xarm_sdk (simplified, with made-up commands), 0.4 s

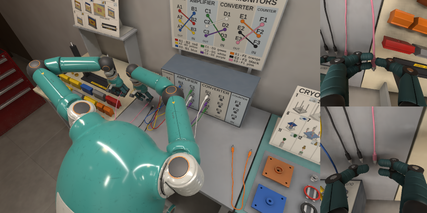R 458 234 51, 12 -6 -99, 0 100 -6, 18, tips 0 -18 129, 12 17 130, -12 17 131. L 383 343 113, 12 2 -99, -20 98 -1, 4, tips 0 11 129, 12 -9 130, -12 -10 131. Base. Camera -116 -351 868, 52 43 -74, 55 -83 -10
right.set_servo_cartesian([457.9, 233.5, 50.8, -176.5, 6.9, -179.6])
right.set_gripper_position(122)
right.move_thumb(0.0, -18.2, 129.3)
right.move_index(11.5, 17.0, 130.4)
right.move_middle(-11.5, 17.0, 130.6)
left.set_servo_cartesian([382.5, 342.7, 112.9, -179.7, 7.0, -168.6])
left.set_gripper_position(25)
left.move_thumb(0.0, 11.4, 129.1)
left.move_index(11.5, -8.7, 130.3)
left.move_middle(-11.5, -10.0, 130.8)
base.move(0.0, 0.0, 0.0)

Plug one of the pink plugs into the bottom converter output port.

right.set_servo_cartesian([456.2, 233.2, 27.9, -174.9, 7.2, -180.9])
right.set_gripper_position(124)
right.move_thumb(0.0, -17.4, 129.5)
right.move_index(11.5, 17.2, 130.7)
right.move_middle(-11.5, 17.1, 131.0)
left.set_servo_cartesian([382.4, 351.8, 113.1, -179.7, 7.0, -168.6])
left.set_gripper_position(0)
left.move_thumb(0.0, 0.0, 122.2)
left.move_index(11.5, 1.0, 124.9)
left.move_middle(-11.5, 0.9, 125.0)
base.move(0.0, -0.2, 0.0)
